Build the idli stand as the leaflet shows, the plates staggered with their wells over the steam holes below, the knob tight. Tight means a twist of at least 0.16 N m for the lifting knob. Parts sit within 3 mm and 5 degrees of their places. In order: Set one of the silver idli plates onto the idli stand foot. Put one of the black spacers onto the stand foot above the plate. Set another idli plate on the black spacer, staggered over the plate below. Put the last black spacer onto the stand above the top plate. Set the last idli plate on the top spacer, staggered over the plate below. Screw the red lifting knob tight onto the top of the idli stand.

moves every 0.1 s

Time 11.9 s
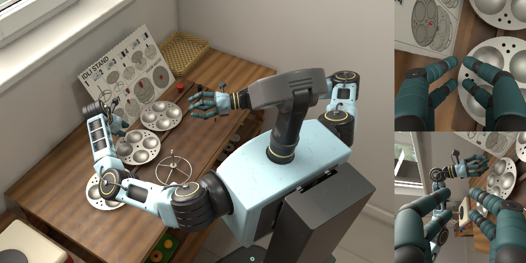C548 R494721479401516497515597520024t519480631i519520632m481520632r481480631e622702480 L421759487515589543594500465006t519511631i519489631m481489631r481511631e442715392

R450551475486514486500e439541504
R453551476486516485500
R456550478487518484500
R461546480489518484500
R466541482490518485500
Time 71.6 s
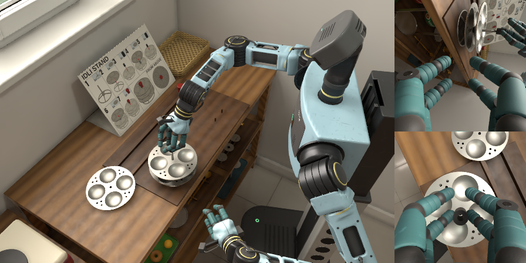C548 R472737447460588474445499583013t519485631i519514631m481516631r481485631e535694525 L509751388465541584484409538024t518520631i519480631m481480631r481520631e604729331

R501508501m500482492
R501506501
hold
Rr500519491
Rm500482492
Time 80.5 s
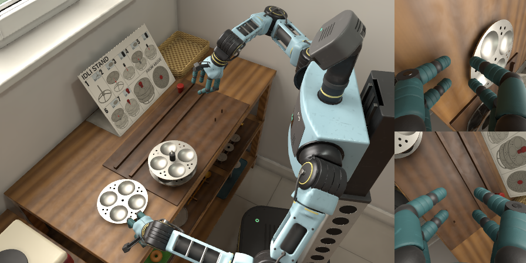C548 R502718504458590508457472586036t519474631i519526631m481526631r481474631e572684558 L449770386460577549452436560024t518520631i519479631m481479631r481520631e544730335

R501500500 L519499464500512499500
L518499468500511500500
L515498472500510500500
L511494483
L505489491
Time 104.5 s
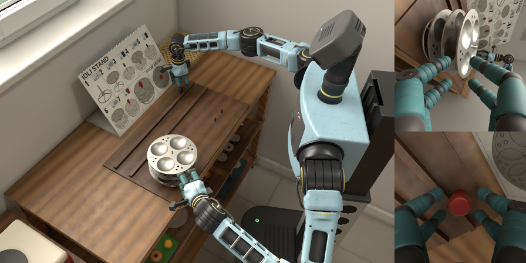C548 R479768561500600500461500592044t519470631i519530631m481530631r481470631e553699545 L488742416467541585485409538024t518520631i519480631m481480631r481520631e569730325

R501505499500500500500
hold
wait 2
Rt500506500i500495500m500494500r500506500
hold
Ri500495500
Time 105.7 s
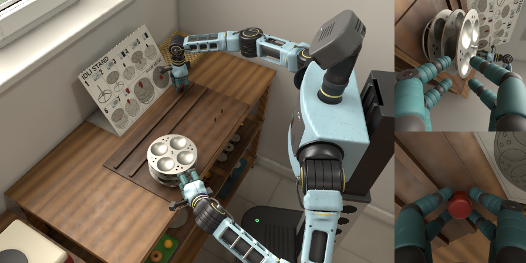C548 R479769561500600500461500592021t519483631i519519631m481518631r481482631e552699545 L488742416467541585485409538024t518520631i519480631m481480631r481520631e569730325

Rt500506500i500494500m500494500r500506500
Rt500506500i500494500m500494500r500506500
Rt500501500i500494500m500499500r500501500
Rt500504498i500495498m500493497r500506497
Rt500508496i500488495m500486494r500514494
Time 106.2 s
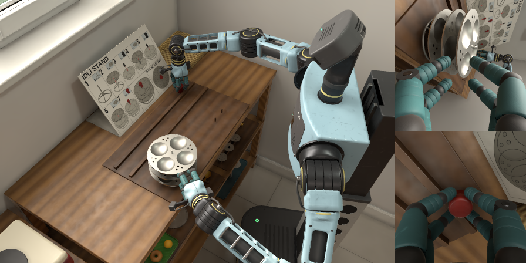C548 R479769561500600500461500592010t519488632i519513632m481515632r481485632e552699545 L488742416467541585485409538024t518520631i519480631m481480631r481520631e569730325

Rt500511495i500486493m500483493r500517493
Rt500509496m500484493
hold
hold
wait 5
R501498500
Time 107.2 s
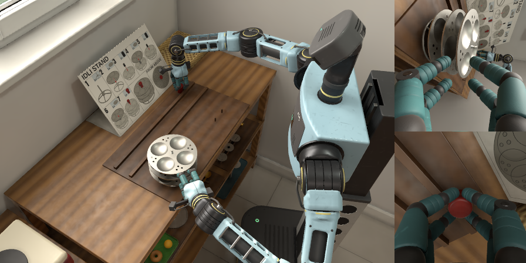C548 R479769561500600500461500592003t519491630i519510630m481513631r481487631e552699545 L488742416467541585485409538024t518520631i519480631m481480631r481520631e569730325

R501491500
R501482500
R502473499
R502468498
R500470492500498500500
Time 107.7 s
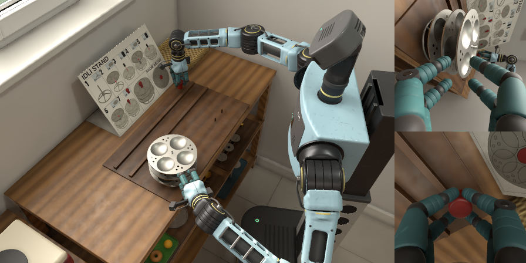C548 R479761561500600500461500592003t519491630i519510630m481513631r481487631e554697547 L488742416467541585485409538024t518520631i519480631m481480631r481520631e569730325

R497476483500494500500
R492481468500489500500
R489483453500485500500
R487483440500481500500
R487481432500478500500
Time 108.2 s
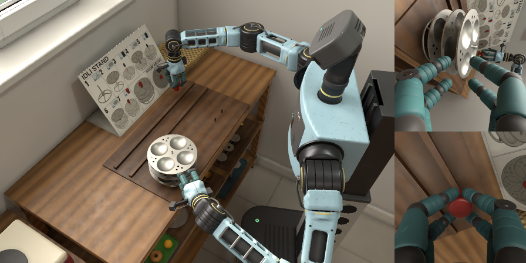C548 R475754547500600500446500584003t519491630i519510630m481513631r481487631e552694546 L488742416467541585485409538024t518520631i519480631m481480631r481520631e569730325

R489480429500476500500t499507497i500488494m500484493r500516493
R490479427499475500500i500489495m500485494r500515494
R493479426499474499500t499508497i500487494m500483493r500517493
R494478426499474500500t499509496i500485493m500481491r500519491
R497479426500474500500t500508497i500487494m500483493r500517493e480490477
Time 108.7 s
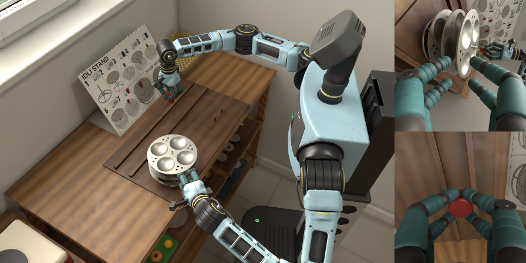C548 R471746519500600500422500562002t519492630i519510630m481513631r481487631e546692540 L488742416467541585485409538024t518520631i519480631m481480631r481520631e569730325

R499479426500474500500t500506497i500489495m500485493r500515493
R501479426500475500500
R503480425499475500500
R504481425499476500500
R506482425499477500500m500486494
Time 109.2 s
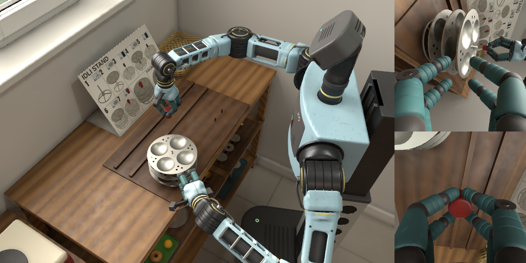C548 R470740494500600500407500536002t519491629i519510630m481513631r481487631e538688530 L488742416467541585485409538024t518520631i519480631m481480631r481520631e568730325

R507483425499478500500
R508485425499478500500
R509486427500479500500
R509488430500480500500
R508489438500483500500
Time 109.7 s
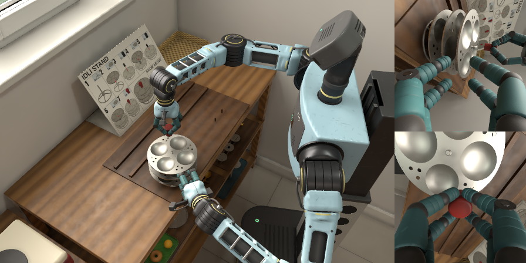C548 R472734463500600501400500506002t519491629i519510630m481513631r481487631e531686514 L488742415467541585485409538024t518520631i519480631m481480631r481520631e568730325

R508492447499486500500
R506494460499490500500
R505495471499493500500
R504497483
R503498491
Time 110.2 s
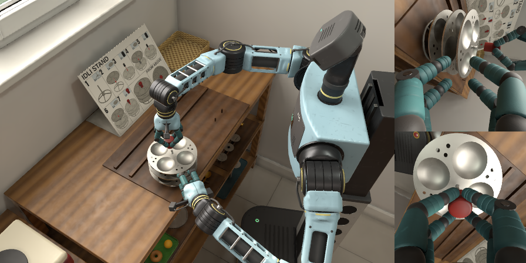C548 R474732449501600500400501494002t519491629i519510630m481513631r481487631e528684503 L488742415467541585485409538024t518520631i519480631m481480631r481520631e568730325

R502499497500499501500
hold
hold
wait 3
R502499502
hold
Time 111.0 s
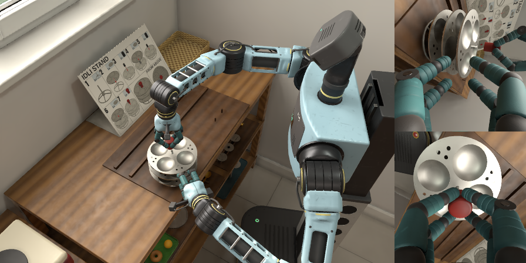C548 R474732449500600500400500494002t519491629i519510630m481513631r481487631e528684502 L488742415467541585485409538024t518520631i519480631m481480631r481520631e568730325

hold
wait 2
R503503501499499500500
R504507501
R505511501499498500500
R504512502
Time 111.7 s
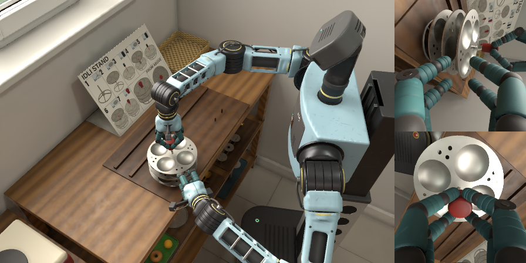C548 R474733449500600499400500493002t519491629i519510630m481513631r481487631e528685503 L488742415467541585485409538024t518520631i519480631m481480631r481520631e568730325

R504511501
R503510501
R502510501
R501510501
R501509501
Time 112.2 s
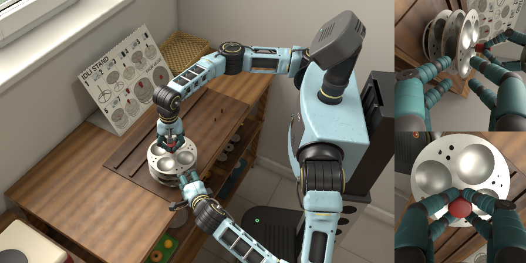C548 R475738449500600499400500492002t519491629i519510630m481513631r481487631e528687504 L488742415467541585485409538024t518520631i519480631m481480631r481520631e568730325

R501508501
R502506501
hold
Rt499507497m500485493r500516493
Rt499508496i500486493m500483492r500518492
Rt499509496i500484492m500481491r500519491
Rt499510495i500483491m500480490r500520490
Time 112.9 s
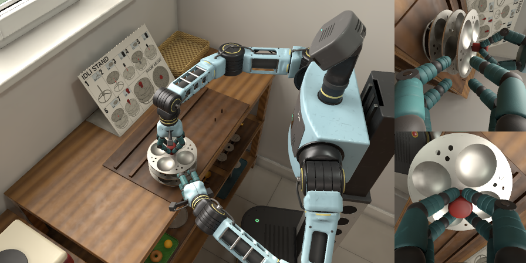C548 R475740449500600499400500492002t519492629i519510630m481512631r481488631e528688504 L488742415467541585485409538024t518520631i519480631m481480631r481520631e568730325

R501501501500504500500
R501502501500522500500t499510496
R501502501500544500500
R501502501500562499500
R501502501500572499500
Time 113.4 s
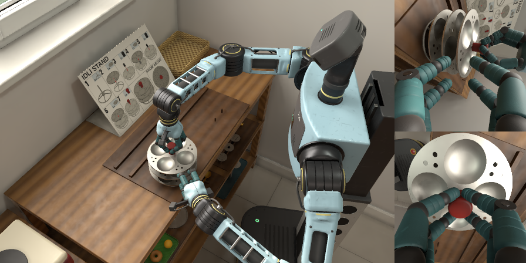C548 R475740449500600500406500534001t519492629i519509629m481512630r481488630e528688504 L488742415467541585485409538024t518520631i519480631m481480631r481520631e568730325

R502502501500575499500
R502502501500577500500
R502502501500577500500
R502502501500577500500
R502502501500577500500
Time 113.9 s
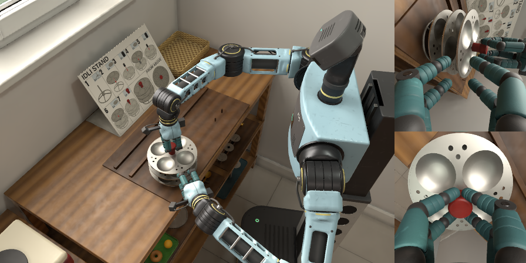C548 R475740449500600500476501597001t519492629i519509629m481512630r481488630e528689504 L488742415467541585485409538024t518520631i519480631m481480631r481520631e568730325

R502502501500577500500
R502502501500578500500
R502502501500578500500
R502502500500578499500
R502502500500577499500
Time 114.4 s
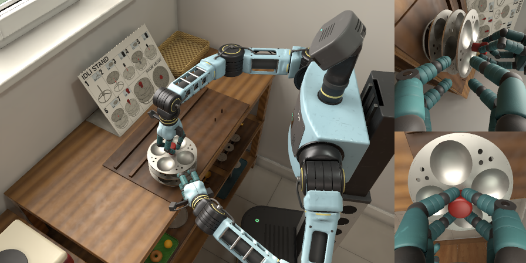C548 R475740449500600499570500572001t519492629i519509629m481512630r481488630e528689504 L488742415467541585485409538024t518520631i519480631m481480631r481520631e568730325

R502502500500577499500
R502502500500577499500
R502502500500577500500
R502502500500577500500
R501502500500577499500
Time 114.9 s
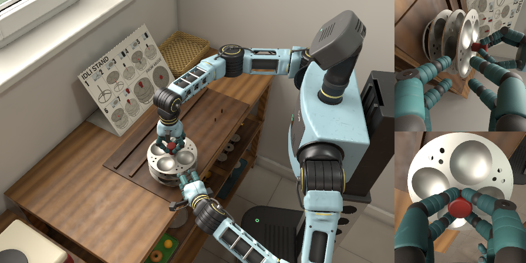C548 R475740449500600499598500480001t519492629i519509629m481512630r481488630e529690504 L488742415467541585485409538024t518520631i519480631m481480631r481520631e568730325

R501502500500578499500e501508498
R501502500500578499500
R501502500500578499500
R501502500500577499500
R501502500500577499500
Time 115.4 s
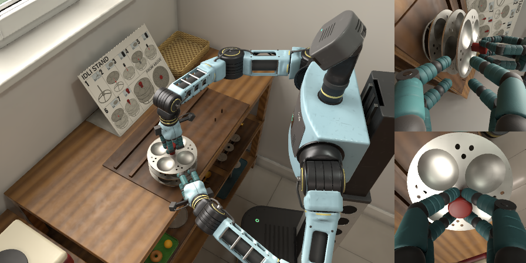C548 R475740449500600500536500407001t519492629i519509629m481512630r481488630e529692504 L488742415467541585485409538024t518520631i519480631m481480631r481520631e568730325

R501502500500577500500
R501502501500574500500
R501502501500555500500
hold
R501502501500515500500
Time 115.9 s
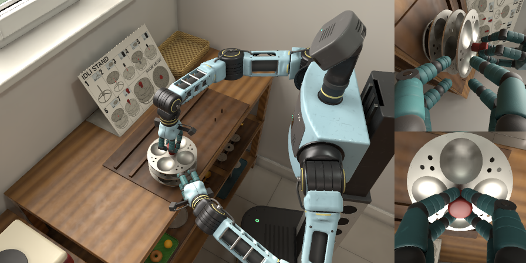C548 R475740449500600500462500407001t519492629i519509629m481512630r481488630e529693504 L488742415467541585485409538024t518520631i519480631m481480631r481520631e568730325

hold
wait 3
Ri500484492m500481491
Rt499504497i500491495m500487494r500513494
Rt499494501i500503500m500500499r500500499
R501501501t499487502i500511502m500509501r500492501
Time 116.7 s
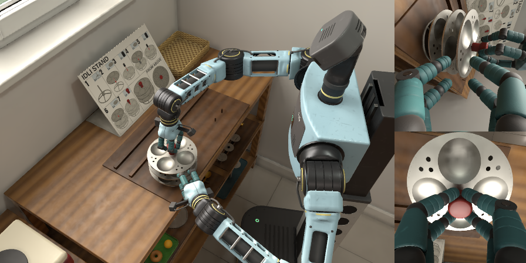C548 R475740449500600500460500409004t519491629i519510629m481513630r481487630e529693504 L488742415467541585485409538024t518520631i519480631m481480631r481520631e568730325

Rt499486502i500513502m500510501r500490501
Rt499487502i500514502m500510501r500490501
Rt500495500i500508500m500505500r500494500
Rt500499500i500502500r500499500
R502499501499497500500t500502500i500499500m500499500
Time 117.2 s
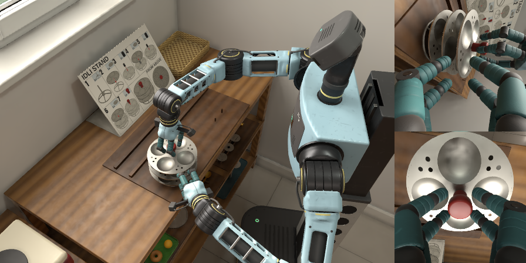C548 R475740449500600500459500409032t518476631i519524631m481523631r481477631e529693504 L488742415467541585485409538024t518520631i519480631m481480631r481520631e568730325

R501499501499478500500m500499500
R501499501500456500500
R501499501500437500500
R501498501500428500500
R501498501500425500500
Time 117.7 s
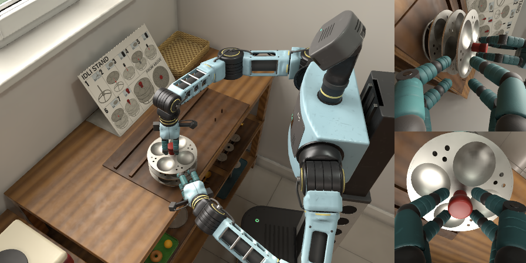C548 R475740449500600499511499401028t518478631i519522631m481522631r481478631e529692504 L488742415467541585485409538024t518520631i519480631m481480631r481520631e568730325

R501499501500424501500
R501499501500423501500
R501500501500423501500
R502499501500423500500
R502499500500423500500
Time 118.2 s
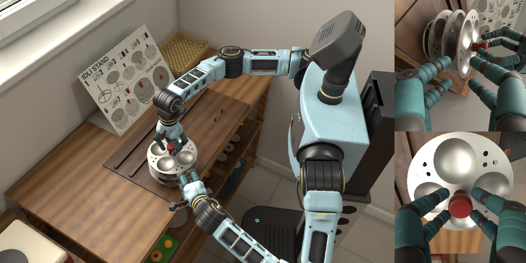C548 R475740449500600500590500456028t518478631i519522631m481522631r481478631e529691504 L488742415467541585485409538024t518520631i519480631m481480631r481520631e568730325

R502499500499423500500
R501499501499422501500
R501500501499423501500
R501500501500423501500
R501500501500423501500
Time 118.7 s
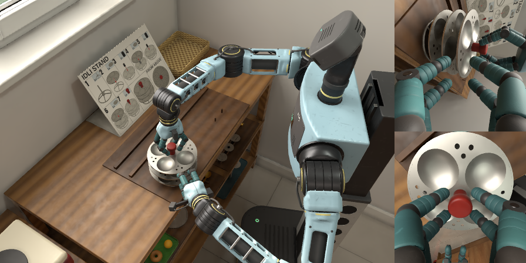C548 R475740449500600499585500553028t518478631i519522631m481522631r481478631e528690504 L488742415467541585485409538024t518520631i519480631m481480631r481520631e568730325

R501499501500423501500
R501499501499422501500
R501499501499423500500
R502499501500423500500
R502499501500423501500
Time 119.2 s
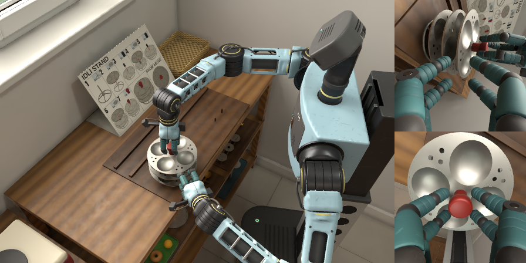C548 R475740449501600499500501600028t518478631i519522631m481522631r481478631e528689504 L488742415467541585485409538024t518520631i519480631m481480631r481520631e568730325

R502499501500423501500
R501500501499423501500
R501500501500423500500
R501500501500422500500
R501499500500422500500
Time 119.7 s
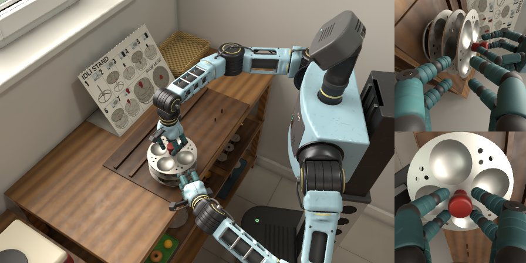C548 R475740449500600500421500562028t518478631i519522631m481522631r481478631e528688504 L488742415467541585485409538024t518520631i519480631m481480631r481520631e568730325

R501499500499423500500
R501499501499423500500
R501500501499427501500
R501500501500445501500
hold
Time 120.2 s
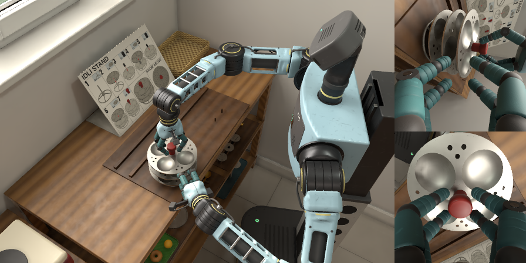C548 R475740449500600499408500461028t518478631i519522631m481522631r481478631e528688504 L488742415467541585485409538024t518520631i519480631m481480631r481520631e568730325

R502499501500485500500
hold
hold
hold
hold
Rt500506500i500495500m500495500r500505500
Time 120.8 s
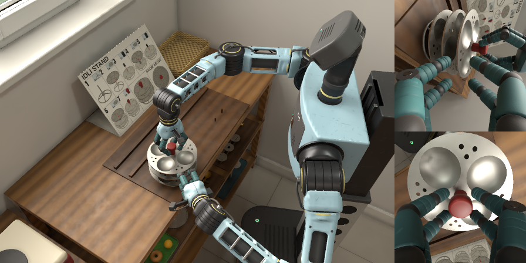C548 R475740449500600499414500449028t518478631i519522631m481522631r481478631e528688504 L488742415467541585485409538024t518520631i519480631m481480631r481520631e568730325

hold
Rt500506500i500495500m500495500r500505500
Rt500506500i500495500m500495500r500505500
Rt500506500i500495500m500495500r500505500
Rt500505500i500495500m500495500r500505500
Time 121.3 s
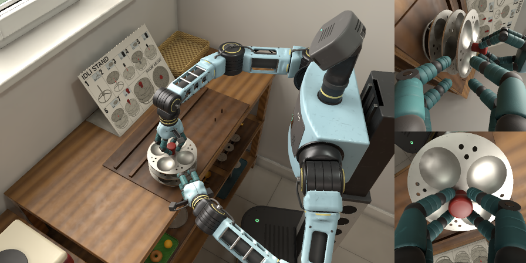C548 R475740449500600499414500449013t518486632i519516631m481516631r481485631e528688504 L488742415467541585485409538024t518520631i519480631m481480631r481520631e568730325

Rt500500499i500495500m500500499r500505500
Rt500505498i500495498m500494498r500505498
Rt500510495i500488494m500486494r500512494
Rt500515494i500481491m500479491r500519491
Rt500515493i500481490m500479490r500520490
Rt500513494
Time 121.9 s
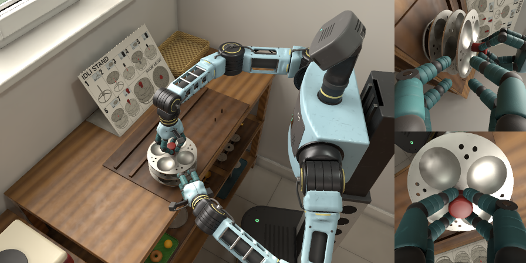C548 R475740449500600499414500449005t519491630i519511630m481513630r481488630e528688504 L488742415467541585485409538024t518520631i519480631m481480631r481520631e568730325

R501499501500504500500
R501500501500523500500
R501500501500545500500t499508497i500488495m500487494r500513494
R501501501500563500500
R501501501500572500500t499509496i500486494m500485493r500515493
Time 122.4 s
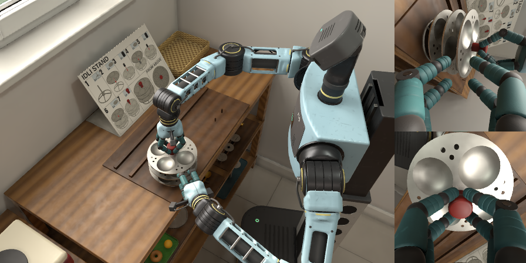C548 R475740449500600499400500491005t519491630i519511630m481513630r481488630e528688504 L488742415467541585485409538024t518520631i519480631m481480631r481520631e568730325

R501502501500575500500t499510495i500484492m500482492r500517492
R501501501500577500500t499512495i500482492m500481491r500519491
R501501501500577500500
R501501501500577499500
R501501501500577499500e501507499
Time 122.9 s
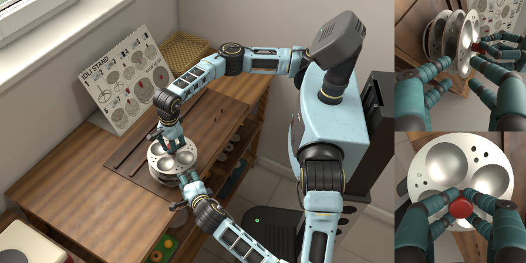C548 R475740449500600499438501579004t519491630i519511630m481513630r481488630e528688504 L488742415467541585485409538024t518520631i519480631m481480631r481520631e568730325

R501501501500577500500
R502501501500578500500
R502501501500578500500
R502501501500578499500
R502501501500577499500
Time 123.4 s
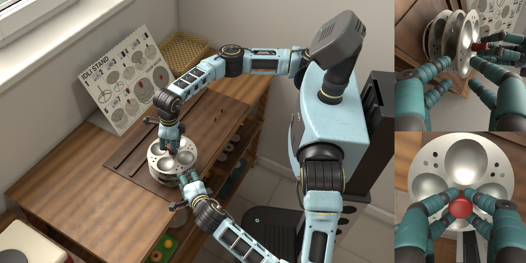C548 R475740449500600499534501594004t519491630i519511630m481513630r481488630e528690504 L488742415467541585485409538024t518520631i519480631m481480631r481520631e569730325

R502501501500577499500
R502501501500577499500
R502501501500577499500
R502501501500577499500
R502501500500577499500
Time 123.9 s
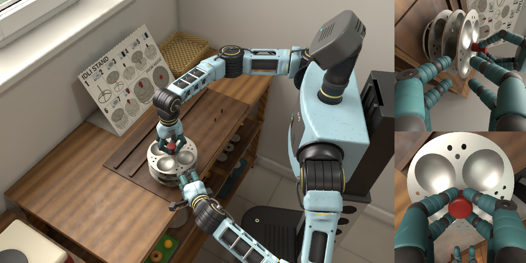C548 R475740449500600499598500521004t519491630i519511630m481513630r481488630e529690504 L488742415467541585485409538024t518520631i519480631m481480631r481520631e569730325

R502501500500577499500
R502501500500577499500
R502501500500578499500
R502501500500578499500
R502501500500578500500
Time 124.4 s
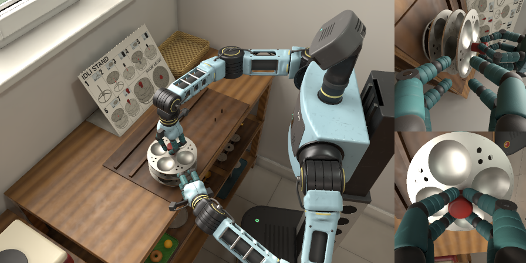C548 R475740449500600499576499436004t519491630i519511630m481513630r481488630e529691504 L488742415467541585485409538024t518520631i519480631m481480631r481520631e569730325

R501501500500577500500
R501501500500577500500
R501501500500577499500
R501501500500573499500
R501501500500555499500
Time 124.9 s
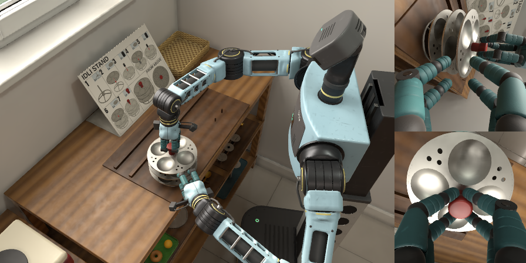C548 R475740449500600500478500402004t519491630i519511630m481513630r481488630e529692503 L488742415467541585485409538024t518520631i519480631m481480631r481520631e569730325

R501501500500533500500
hold
hold
hold
hold
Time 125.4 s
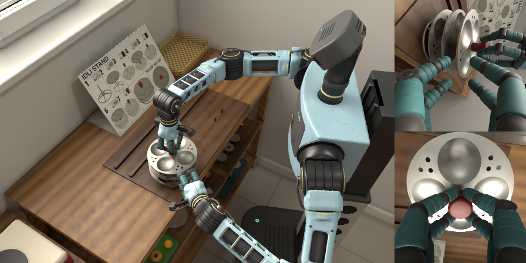C548 R475740449500600500459500409004t519491630i519511630m481513630r481488630e529692503 L488742415467541585485409538024t518520631i519480631m481480631r481520631e569730325

Rt499511495i500483492
Rt499505497i500489495m500487495r500512495
R501500501t499495500i500501499m500500499r500500499
Rt499488501i500510501m500508501r500491501
Rt499487501i500512501m500510501r500490501
Rt499488502i500512502m500510501r500490501
Rt500495501i500506501m500505501r500494501
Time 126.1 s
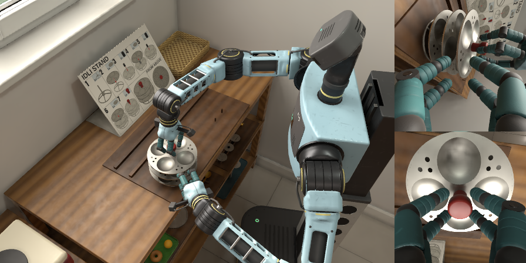C548 R475741449500600500459500409029t518477631i519522631m481522631r481478631e529693503 L488742415467541585485409538024t518520631i519480631m481480631r481520631e569730325

Rt500499500i500502500r500499500
R501499501500496500500t500501500i500499500
R501499501500478500500m500499500
R501499501499456500500t500501500
R501498500499437501500
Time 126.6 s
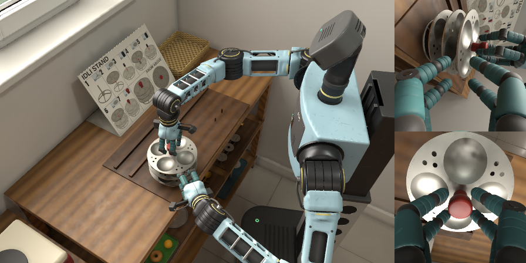C548 R475740449501600500483500402029t518477631i519522631m481522632r481478631e529692503 L488742415467541585485409538024t518520631i519480631m481480631r481520631e569730325

R502498501499428501500
R502498500500425501500
R502499501500424501500
R501499501500423500500
R501500501500422500500
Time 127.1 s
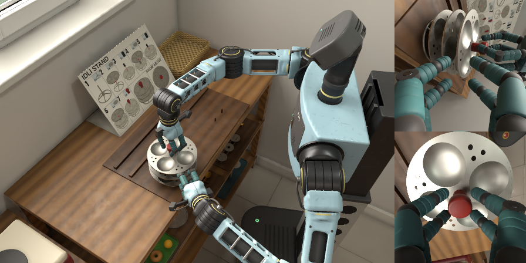C548 R475740449500600499572499431028t518478631i519522631m481522631r481478631e529691504 L488742415467541585485409538024t518520631i519480631m481480631r481520631e569730325

R501500501500422500500
R501499501500423501500
R501499501500423501500
R501499501499423501500
R502500501499423501500
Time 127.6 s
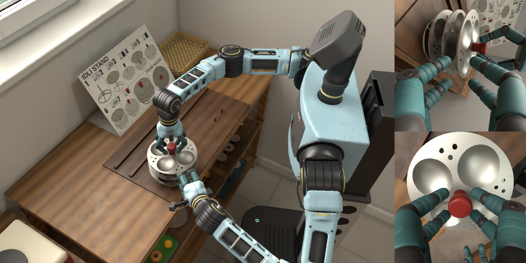C548 R475740449500600500597500525028t518478631i519522631m481522631r481478631e528690504 L488742415467541585485409538024t518520631i519480631m481480631r481520631e569730325

R502500501499423501500
R502499501500423501500
R501499500500423501500
R501499500500423501500
R501499500500423501500
